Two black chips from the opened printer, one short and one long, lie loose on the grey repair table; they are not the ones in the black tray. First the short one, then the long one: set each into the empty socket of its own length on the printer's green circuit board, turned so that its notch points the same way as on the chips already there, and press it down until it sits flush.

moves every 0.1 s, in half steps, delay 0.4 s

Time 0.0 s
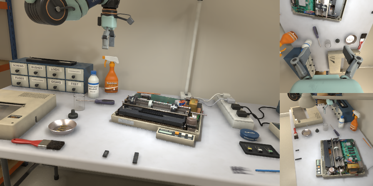C519 R468537487500600500488500401096e427503427

hold
R501504493504500498500
R503510481507500495500
R507526456516500487500
R512540432527500478500
R516550409535500470500
R517552402538500462460
R517556395537502454460
R517556391535504448460
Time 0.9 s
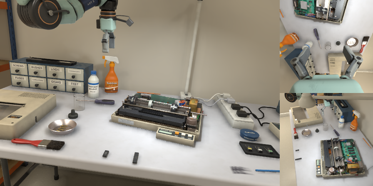C519 R469540481507599509488509401096e424506421

R520554392526504448460
R519556386516506450465
R518560384502508462500
R517562380483510481500
R517560386469510504500
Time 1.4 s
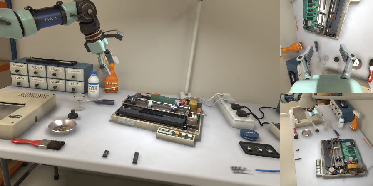C519 R473554456540584537497542409073e397513386

R513558392461508527500
R513558397461506540500
R512562399463504550500
R508566412470502552500
R507570423476502551500
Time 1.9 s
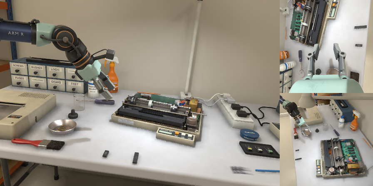C519 R477569427555579527498533406045e377508379

R504572442483502548500
R502574458489502541500
R503564475495500528500
R499554487495500515500
R500538496498500505500
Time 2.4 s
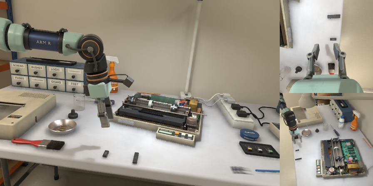C519 R479586404517598504489506401045e392513390

R497524499
R500512500
R500506500
hold
hold
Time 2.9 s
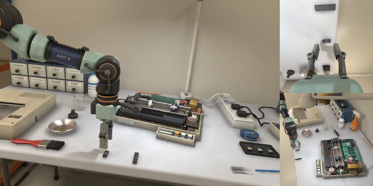C519 R479600400500600500488500401045e408513393

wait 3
R500512500
R502526499
R502532499
R500532500
R500524500
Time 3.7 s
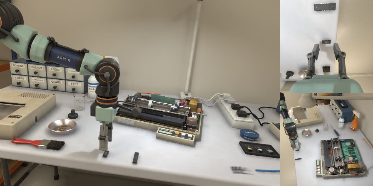C519 R479601399500600500488500401045e409513393

R500516500
hold
R500502500
hold
R500500500500500500483
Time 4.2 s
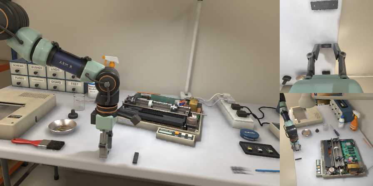C519 R479608399500600500488500401045e413513393

hold
hold
hold
R500500500500500500493
hold
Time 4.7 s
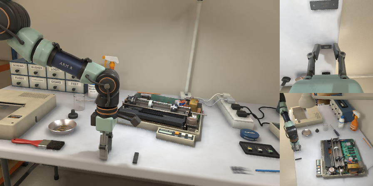C519 R479609399500600500488500401040e413513393

hold
hold
R501484502
R502466504501500497500
R503444507505502485500
R507428510510504467500
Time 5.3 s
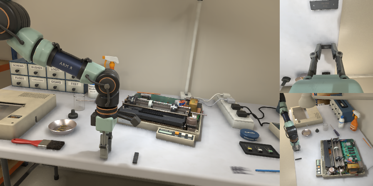C519 R479609399500600500488500401031e413513393

R509420516515506453500
R512422523518506445500
R518428533519506442500
R522434541519506442500
R522448547519506447500
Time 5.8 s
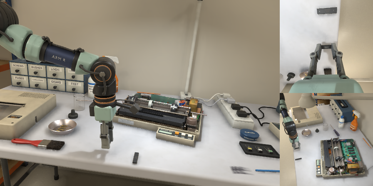C519 R480599401511599503487505401031e403513392

R522464547516506456500
R518480538512502471500
R512490529507500482500
R504496516504500490500
hold
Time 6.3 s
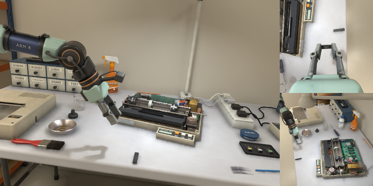C519 R485581409556582515488526404031e381510388

R500500500
hold
hold
B503504500
B507512500
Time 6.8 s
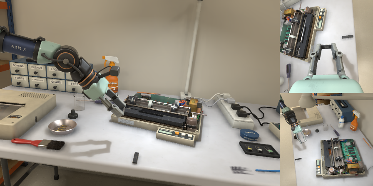C519 R488578416568571519492533406031e379510386

B513522500
B518531500
B523539501
B527546501
B531552501
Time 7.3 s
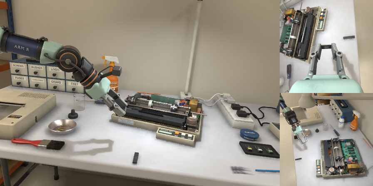C519 R490578418568571519492533406031e381510387

B534557500
B536560500
B536560500
B537562501
B536562501
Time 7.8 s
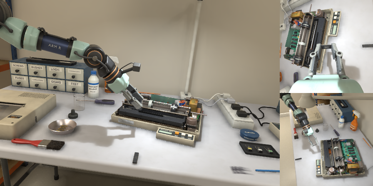C519 R506578439568571519492533406031e395510406

B534558501
B532553500
B529548500
B525543500
B521535501
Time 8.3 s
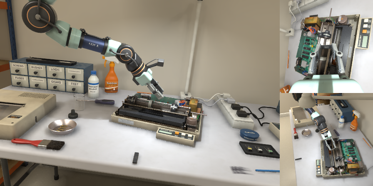C519 R528578468568571519492533406031e418510435

B516527501
B511518500
B505509500
hold
hold
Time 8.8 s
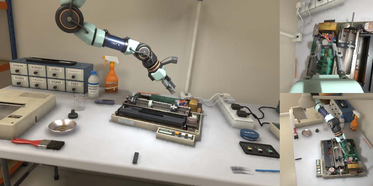C519 R544578489568571519492533406031e435510457

hold
hold
R504500509500500506500
R506502519499500513500
R513504536496502528500
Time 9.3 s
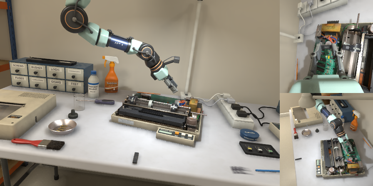C519 R546578492568571519492533406031e438510462

R513508547494504542500
R516514554493504551500
R514524553493504555500
R512532545492504553500
R509538537491504551500
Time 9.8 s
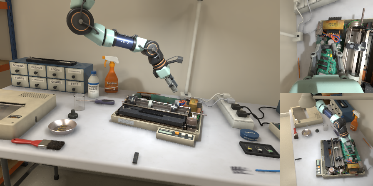C519 R548579497558580518487530406031e443511462

R505540526493504544500
R503540516493504535500
R501538508496502526500
R500536504497502514500
R498526501
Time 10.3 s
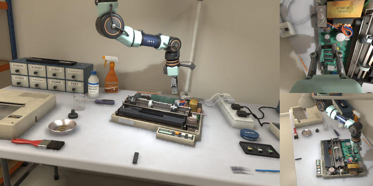C519 R551587509518598510473515405031e470513472

R497516499
R500508500500500500500
hold
hold
hold
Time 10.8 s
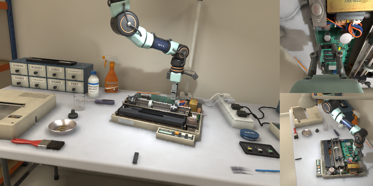C519 R551596510503600507469507405031e484510478

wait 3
R500512500
R500524500
R501532502
R501532502500502500500
R500526500
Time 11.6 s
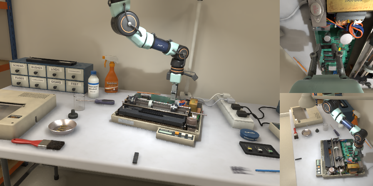C519 R551596510502600507469507405031e485510478

R500516500
hold
hold
hold
hold
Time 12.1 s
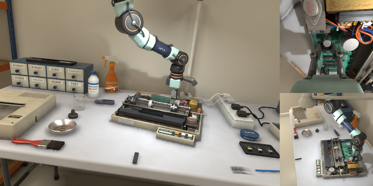C519 R551604511502600506469507405031e489509480

R500502500
R498504501
R499504503
hold
R501504502
R503504501
R504504500
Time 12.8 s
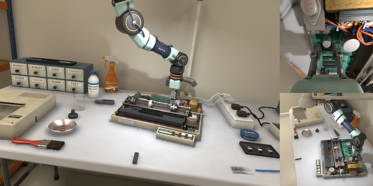C519 R551604511502600506468507405031e489509480

R506504500
hold
hold
R498506501
R494506502
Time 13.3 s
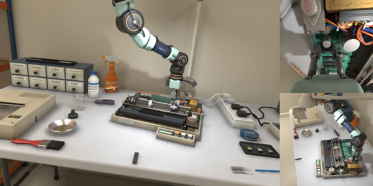C519 R551605511502600506468506405031e490508480

R496506500
R497506497
hold
hold
hold
